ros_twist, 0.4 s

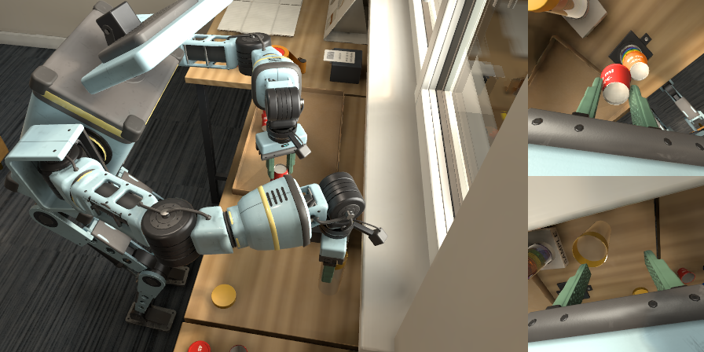R 658 -301 173, -1 1 -100, 0 -100 -1, 78. L 519 -75 192, 0 0 -100, -87 -49 0, 39. Base. Camera 614 -846 1002, -12 67 -73, 98 17 0

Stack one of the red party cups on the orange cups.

right_twist: {linear: {x: 0.000, y: 0.000, z: 0.000}, angular: {x: 0.00, y: 0.00, z: 0.00}}
right_gripper: {position: 0.078}
left_twist: {linear: {x: -0.056, y: -0.064, z: -0.013}, angular: {x: 0.00, y: -0.01, z: 0.10}}
left_gripper: {position: 0.039}
cmd_vel: {linear: {x: 0.000, y: 0.000}, angular: {z: 0.000}}
